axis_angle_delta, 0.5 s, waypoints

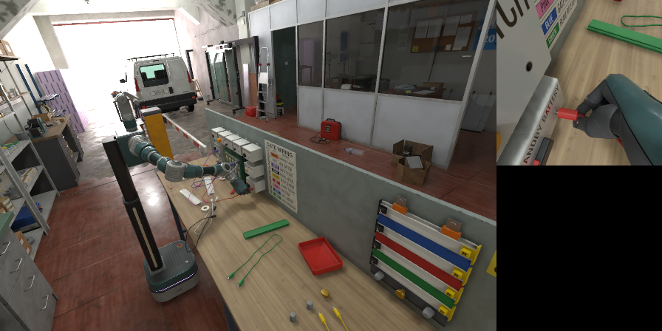R 583 -499 932, 54 16 -83, -1 -98 -20, 0, tips 10 45 124, 16 52 126, 6 45 63, -10 43 56, -22 42 51. Base. Camera 4 -1700 1763, 40 81 -44, 87 -49 -11

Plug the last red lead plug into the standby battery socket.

position: 0.9 0.6 0.5; rotation: 0.10 -0.62 0.77 1.3; thumb: 0.6 1.5 -0.5; index: 0.3 -1.8 -0.7; middle: 0.0 -0.1 0.0; ring: 0.0 0.0 0.1; little: 0.0 0.0 0.0
base: 0.0 0.0 0.1
